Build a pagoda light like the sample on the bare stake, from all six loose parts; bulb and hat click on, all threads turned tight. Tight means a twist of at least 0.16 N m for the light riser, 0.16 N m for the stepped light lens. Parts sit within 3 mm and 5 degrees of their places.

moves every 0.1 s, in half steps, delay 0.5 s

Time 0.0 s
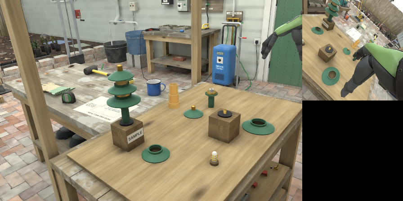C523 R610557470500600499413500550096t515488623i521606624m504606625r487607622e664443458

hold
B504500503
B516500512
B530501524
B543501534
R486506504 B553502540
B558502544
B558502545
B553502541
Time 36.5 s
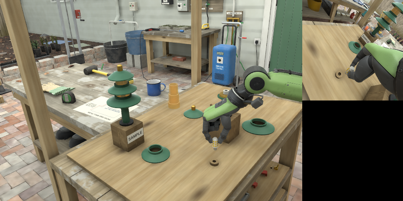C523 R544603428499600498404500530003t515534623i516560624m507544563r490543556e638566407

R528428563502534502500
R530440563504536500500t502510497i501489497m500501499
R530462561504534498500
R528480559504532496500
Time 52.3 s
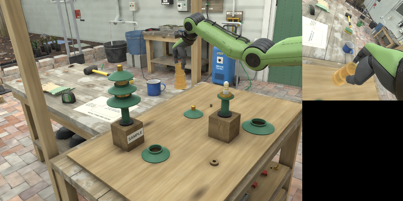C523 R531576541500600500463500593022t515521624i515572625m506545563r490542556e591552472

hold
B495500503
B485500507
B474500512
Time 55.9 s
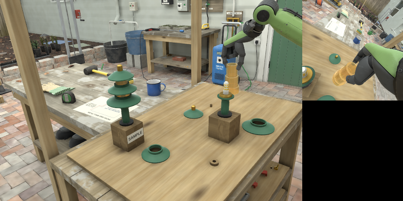C523 R572566488500600500437500578022t515521624i515572625m506545563r490542556e648549440

R476442447500478504500
R472470443500480500500
R472494443500484498500
R477510455500488496500
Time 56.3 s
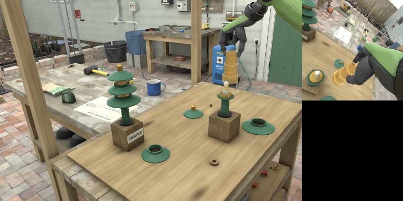C523 R568550479499600500426499567022t515521624i515572625m506545563r490542556e644540437

R483514467500490496500
R491510484
hold
R500500500
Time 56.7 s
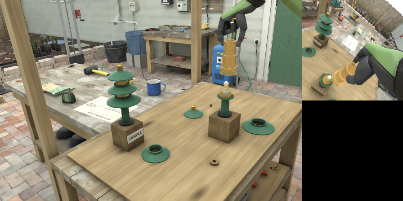C523 R562542467498600500417499556022t515521624i515572625m506545563r490542556e640534431

hold
R500502500
R502512500498506502500
R502524500498512502500
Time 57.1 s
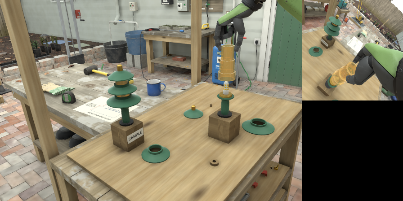C523 R560545463500600500414500552022t515521624i515572625m506545563r490542556e639535429

R500538502498514502500
R500546502498512502500
R500542500500508500500
R500534498500506500500
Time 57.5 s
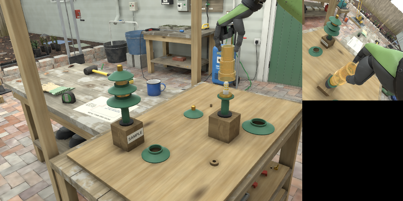C523 R560546463500600499415500553022t515521624i515572625m506545563r490542556e639536429

R500524498500504500500
R500518498500504500500
R500516500
R500514500500502500500
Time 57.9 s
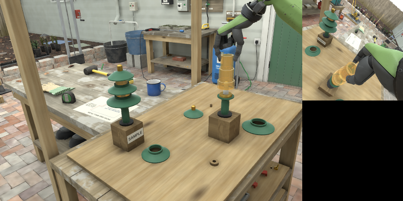C523 R560555464499600498420500561022t515521624i515572625m506545563r490542556e640544429

hold
R500508500
hold
Rt502514497r500501500
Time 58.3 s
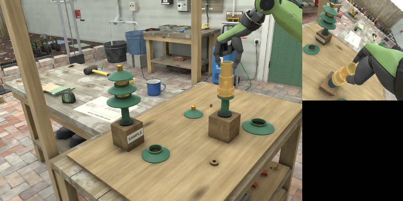C523 R560559463498600498422500563022t515521624i515572625m506545563r490542556e640548429

Rt501511498i501489498m500500501r500500501
Rt500500499i500500499m500500502
Rt499495500i500505500m500500503r500499502
Rt495496500i505504500r500499502
Rt488500500i512501500m500500502r500499503
Rt482506500i517495500m500500502
Rt483509500i516492500
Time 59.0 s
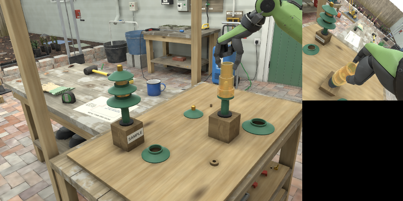C523 R560560463498600498422499563023t514520624i514572625m506545564r490543557e641548429

Rt491510500i508491500m500500502r500500501
Rt502512500i500489499r500500501
Rt509514500i494487498
Rt512509501i493489498r500500501
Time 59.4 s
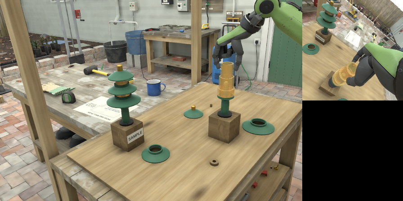C523 R560561464498600498422500563026t503518624i526574625m506545567r490541560e641548429

Rm500500501
Rt510507500i494490497
Rt509508499i494490497r500500501
Rt509508499i494490497
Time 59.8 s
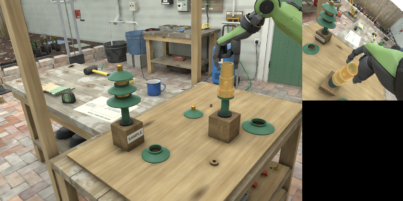C523 R560561463498600498422500563011t495528624i534565625m506545569r490541561e641548429

Ri494491497
Rt509509499i494491497
Rt509510499
Rt509510499i495491497
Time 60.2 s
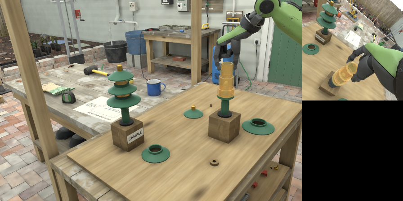C523 R560560463498600498422500563013t499527625i532566625m506545569r490541561e641548429

Rt506513498i496489497
Rt503508499i498494498
Rt499501499i502501499
Rt497496500i503504500
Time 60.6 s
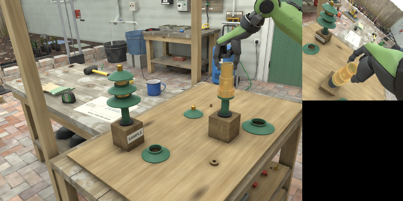C523 R560561463498600498422500563016t501525624i528567625m506545569r490541562e641548429

Rt500495500i500505500
Rt505494500i494506500
Rt512495500i489506500
Rt513496500i487504500
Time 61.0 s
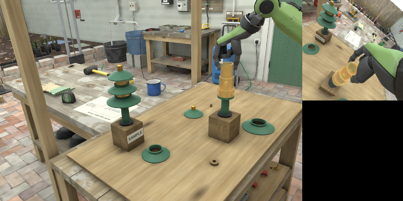C523 R560561463498600498422500563017t500524624i528568625m506545569r490541562e641548429

Rt499501500i501499500
Rt503500500i498500500m500499503r500499502
Rt504499500i497500500m500499505r500499504
Rt507499500
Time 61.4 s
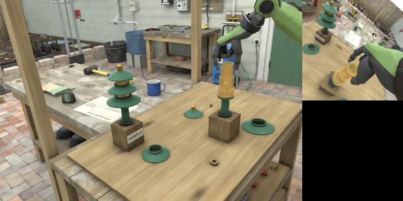C523 R560561463498600498422500563025t502519624i526574625m506545569r490541562e641548429

R504496498502498500500t504497500i496503500
R512492498504496498500t502499500i499501500
R520492499502500496500t501496500i500504500
R526496499500506498500t500499500i500501500
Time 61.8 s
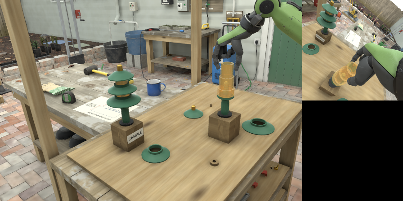C523 R560561463498600498422500563027t511517624i518576625m506544572r490541564e641548429

R530498495500510500500t500494500i500506500
R534500487500510500500t500499500i500501500
R533500481500508500500t500493500i500507500
R529500477t500497500i501500500
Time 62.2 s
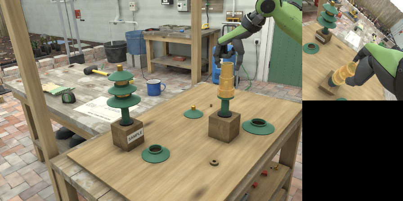C523 R562559463500600500422500562031t515515624i515579625m506544574r490540566e641550430

R523500469t500492500i501503500
R515500462t500496500i502497501
R503500462500494498500t500493500i502500501
R493500462500490498500t500497500i504497502
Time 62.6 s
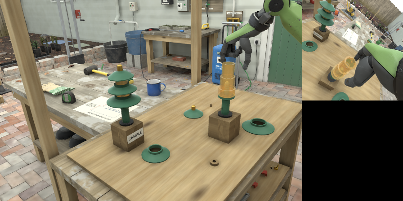C523 R568559462499600500426499567039t515512624i514588625m506544574r490540566e644556431

R479500463500488500500t500496500i506499502
R463502469500486500500
R455504481500486498500i506507500
R456504499500490498500i505509499
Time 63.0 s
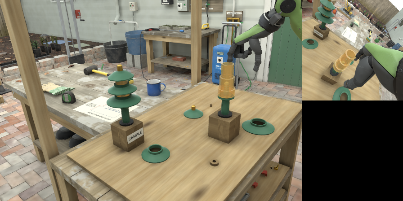C523 R573559456500600500427500568050t515505625i511595624m506544574r490540566e645560430

R469504519i503513498
R479500529i502512498
R489500534500502500500i498511498
R497498530500504500500i500504499
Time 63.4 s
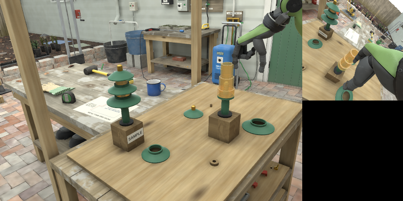C523 R570559451499600500423499564048t515501625i515585627m506544574r490540566e643559427

R507500524500506500500i499500500
R517498521500508500500i498497500
R524500511500510500500i497495501
R528500501500510502500i496493501
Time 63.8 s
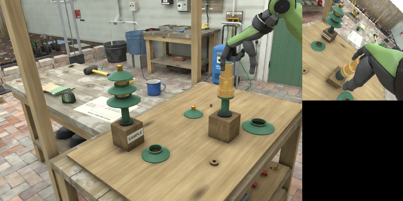C523 R565560455500600500421500561054t515501625i520597625m506544574r490540566e641555427

R528502491500508500500i496494501
R526500485i496491501
R521500475i497488502
R513500466500498500500i500487502
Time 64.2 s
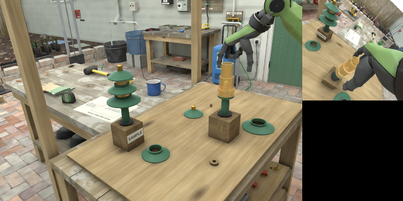C523 R567560460500600500424500565056t515501625i520600625m506544574r490540566e643555430

R503500464500494500500i502487502
R491500468500490500500i503491501
R477502471500488500500i503496501
R469504477500488500500i503502500
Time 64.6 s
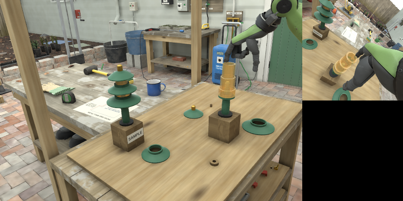C523 R573560459500600500428500569056t515501625i512599624m506544574r490540566e645559431

R472504487500492498500i503506500
Ri502509500
Ri502511500
R496504502i501512499
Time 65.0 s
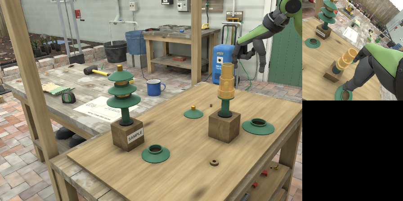C523 R572559453499600500424499566048t515501625i513583626m506544574r490540566e644561429

Ri500513498
R494502504i499514498
R490502504500498500500i499515497
R486502506500496500500i498516497
